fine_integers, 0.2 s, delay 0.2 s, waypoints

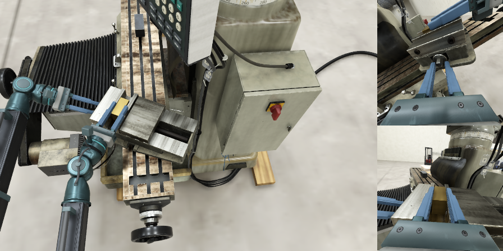R 870 437 103, 95 30 -4, 30 -95 0, 32. L 841 539 31, 51 -79 -34, -85 -41 -33, 23. Camera 584 -29 898, 41 27 -87, 61 -79 5
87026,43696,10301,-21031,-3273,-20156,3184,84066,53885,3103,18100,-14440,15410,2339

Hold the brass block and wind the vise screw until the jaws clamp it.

86957,43662,10399,-20897,-3294,-20276,0,84040,53809,3061,19051,-11831,14155,46
